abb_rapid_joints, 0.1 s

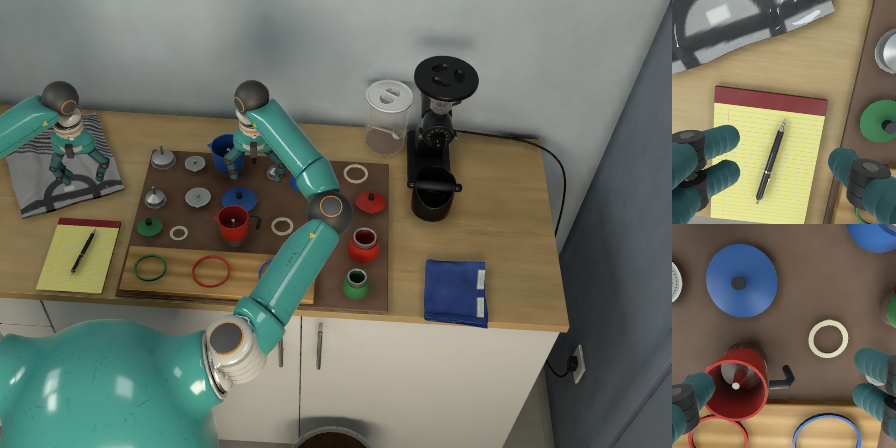R joints 121 68 -69 76 -79 106 -51, 583 -265 174, 0 0 -100, -1 -100 0, 82, tips 0 -50 146, 12 49 146, -12 49 146. L joints 131 53 -81 74 -72 99 -40, 580 126 171, 0 0 -100, -2 -100 0, 52, tips 0 35 145, 12 -34 146, -12 -34 146. Torso joints 381. Base. Camera -669 -328 1551, 62 -6 -78, -5 -100 4
T_ROB_R: MoveAbsJ [121.4,67.7,-69.3,76.4,-79.4,106.2,-51.3], vmax, fine, tool0;
T_ROB_R: g_MoveTo 82.2;
T_ROB_R: Set_thumb [0.0,-50.2,145.9];
T_ROB_R: Set_index [11.5,49.1,146.5];
T_ROB_R: Set_middle [-11.5,49.1,146.5];
T_ROB_L: MoveAbsJ [131.4,52.8,-81.1,73.7,-71.8,99.2,-40.1], vmax, fine, tool0;
T_ROB_L: g_MoveTo 52.0;
T_ROB_L: Set_thumb [0.0,35.2,145.3];
T_ROB_L: Set_index [11.5,-34.0,146.5];
T_ROB_L: Set_middle [-11.5,-34.0,146.5];
Set_torso [381.2];
Set_base [0.0,0.0,0.0];

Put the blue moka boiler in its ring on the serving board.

T_ROB_R: MoveAbsJ [121.5,67.9,-69.2,77.0,-79.3,106.2,-51.0], vmax, fine, tool0;
T_ROB_R: g_MoveTo 82.8;
T_ROB_R: Set_thumb [0.0,-50.5,145.9];
T_ROB_R: Set_index [11.5,49.5,146.5];
T_ROB_R: Set_middle [-11.5,49.5,146.5];
T_ROB_L: MoveAbsJ [131.4,53.2,-81.0,74.3,-71.7,99.2,-39.8], vmax, fine, tool0;
T_ROB_L: g_MoveTo 52.5;
T_ROB_L: Set_thumb [0.0,35.3,145.4];
T_ROB_L: Set_index [11.5,-34.3,146.5];
T_ROB_L: Set_middle [-11.5,-34.3,146.5];
Set_base [39.4,-27.0,-2.5];
